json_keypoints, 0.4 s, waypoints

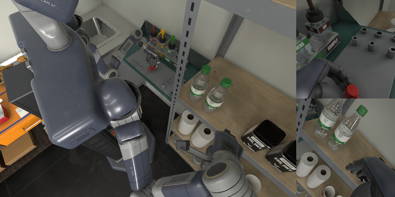R 253 -456 1225, 0 0 -100, 94 34 0, 96, tips 15 -12 123, 21 106 124, 4 106 125, -13 107 122, -28 104 102. L 440 157 947, -33 -33 -88, -84 53 12, 21, tips 15 -28 124, 24 -65 126, 6 -62 125, -10 -43 56, -22 -42 51. Base. Camera 59 -432 1744, 23 43 -87, 82 -57 -7
{"right": {"points": [253.5, -456.4, 1344.8, 198.4, -476.0, 1225.1, 307.6, -436.9, 1224.6], "thumb": [14.9, -12.0, 123.1], "index": [21.1, 105.6, 124.2], "middle": [3.9, 106.3, 125.3], "ring": [-12.5, 106.7, 121.6], "little": [-28.1, 104.4, 102.2]}, "left": {"points": [479.7, 196.9, 1053.2, 422.4, 168.0, 949.8, 456.9, 146.2, 944.9], "thumb": [15.3, -27.7, 124.0], "index": [24.0, -65.0, 125.6], "middle": [6.0, -62.4, 124.9], "ring": [-10.3, -42.6, 55.9], "little": [-21.8, -41.8, 50.7]}, "base": [0.0, 0.0, 0.000]}

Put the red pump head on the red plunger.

{"right": {"points": [253.7, -456.3, 1344.8, 198.6, -475.9, 1225.0, 307.9, -436.8, 1224.6]}, "left": {"points": [479.3, 195.5, 1045.6, 429.2, 164.1, 940.3, 450.9, 150.3, 937.3], "thumb": [16.9, -37.2, 121.9], "index": [22.8, -58.0, 123.8], "middle": [5.9, -59.5, 123.9], "ring": [-10.5, -42.8, 55.8], "little": [-21.1, -41.0, 51.1]}}
